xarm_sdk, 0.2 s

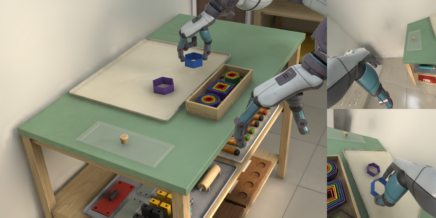R 756 -211 104, 2 0 -100, 95 30 2, 39, tips 21 18 153, 21 100 155, 9 56 78. L 468 442 256, 0 0 -100, -94 -35 0, 119, tips 22 14 152, 30 -130 154, 6 -130 154. Base. Camera 492 1254 843, 22 -81 -54, -97 -22 -6
right.set_servo_cartesian([755.6, -210.9, 103.6, 178.9, 0.6, 107.5])
right.set_gripper_position(280)
right.move_thumb(21.4, 18.1, 153.1)
right.move_index(21.5, 99.6, 154.5)
right.move_middle(9.0, 55.7, 78.2)
left.set_servo_cartesian([468.5, 442.1, 256.4, 180.0, -0.2, -69.6])
left.set_gripper_position(850)
left.move_thumb(21.5, 13.7, 151.9)
left.move_index(29.9, -129.7, 153.6)
left.move_middle(5.8, -130.2, 154.5)
base.move(0.0, 0.0, 0.0)

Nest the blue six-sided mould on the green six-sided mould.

right.set_servo_cartesian([699.1, -205.6, 101.6, 179.3, 0.1, 109.0])
right.set_gripper_position(172)
right.move_thumb(22.3, 26.9, 152.4)
right.move_index(22.5, 89.7, 153.9)
right.move_middle(9.0, 55.7, 78.1)
left.set_servo_cartesian([468.5, 442.3, 256.5, 180.0, -0.1, -69.6])
base.move(0.1, 0.0, 0.0)
